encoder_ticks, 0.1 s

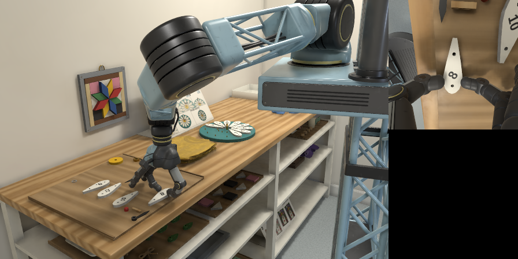R joints -70 92 -57 126 114 65 -48, 501 114 21, 3 0 -100, 97 -24 3, 28, tips 0 -27 158, 30 117 163, 0 23 160, -30 118 163. Torso joints 744. Base. Camera 4 1023 583, 37 -87 -32, -93 -38 -3
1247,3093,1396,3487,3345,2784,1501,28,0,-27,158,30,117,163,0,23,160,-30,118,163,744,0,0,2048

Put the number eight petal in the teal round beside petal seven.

1241,3073,1376,3506,3319,2787,1518,13,0,-21,156,30,113,166,0,14,157,-30,115,165,743,0,0,2048
